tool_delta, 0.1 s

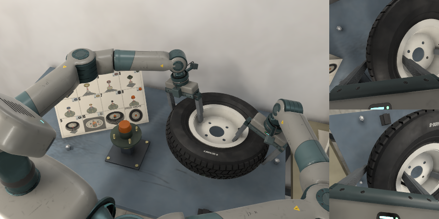R 330 893 650, -21 97 14, -76 -25 60, 125. L 100 893 829, 19 97 -15, 78 -24 -58, 125. Base. Camera 1086, 0 72 69, 100 -1 0

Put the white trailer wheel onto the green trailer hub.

R501522457499499498490 L498520456498501500490 B500500500
